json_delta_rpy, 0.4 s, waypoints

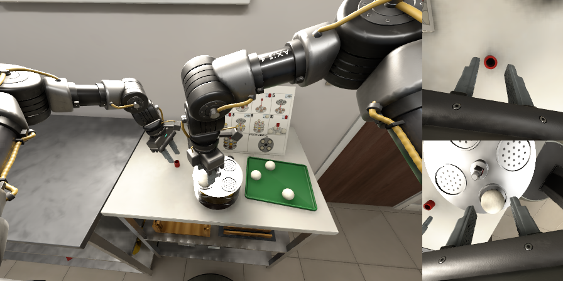R 414 51 169, 0 0 -100, -80 -61 0, 50. L 556 202 63, -8 -33 -94, -97 24 0, 38. Base. Camera 132 8 584, 71 7 -70, 9 -100 0

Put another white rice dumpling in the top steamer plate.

{"right": {"position": {"x": 32.3, "y": -54.3, "z": 34.5}, "rotation": {"roll": 0.0, "pitch": 0.3, "yaw": -4.1}}, "left": {"position": {"x": -0.1, "y": -0.3, "z": 0.2}}}
